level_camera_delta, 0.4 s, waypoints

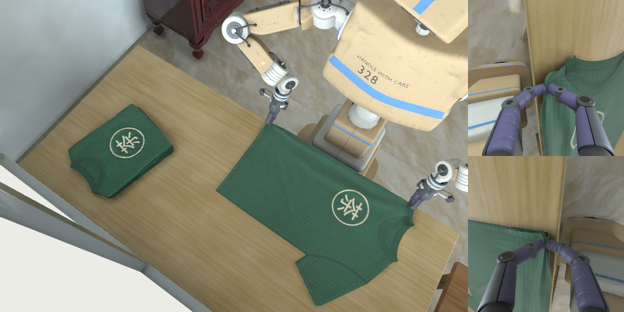R 161 1312 716, -18 95 -25, 54 31 79, 1, tips 0 -10 144, 0 7 144. L 680 1312 362, -17 95 -25, -54 -31 -79, 0, tips 0 10 144, 0 -7 144. Base. Camera 2117, 1 92 39, 100 -1 0

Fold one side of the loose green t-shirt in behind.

R502502503500500500499t500520489i500471482 L502502502500500500499t500480490i500528483 B500500500
